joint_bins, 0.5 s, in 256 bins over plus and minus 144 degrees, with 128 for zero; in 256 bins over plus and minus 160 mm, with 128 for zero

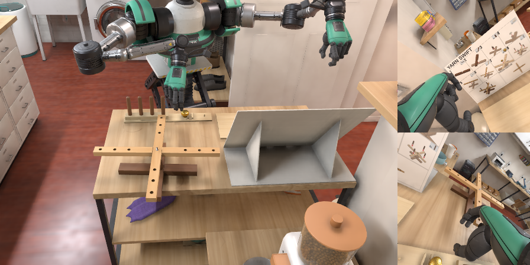R joints 88 56 -81 141 53 -110 112, 391 -166 113, 1 2 -100, 83 -56 0, 46, tips 15 16 124, 24 77 125, 6 77 125, -10 40 66, -21 39 59. L joints 101 49 -62 75 82 -84 3, 621 281 301, -1 0 -100, -93 37 1, 32, tips 16 -15 109, 16 -80 109, 6 -44 74, -10 -40 66, -22 -39 60. Torso joints 231. Base. Camera 1340 -564 757, -71 36 -61, 43 90 3

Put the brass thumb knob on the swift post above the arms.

141 113 111 125 143 125 162 124 128 128 128 128 128 128 128 128 128 128 128 128 128 128 128 128 128 128 128 128 128 128 86 128 128 128 128 128 128 128 128 128 128 128 128 128 128 128 129 128 128 128
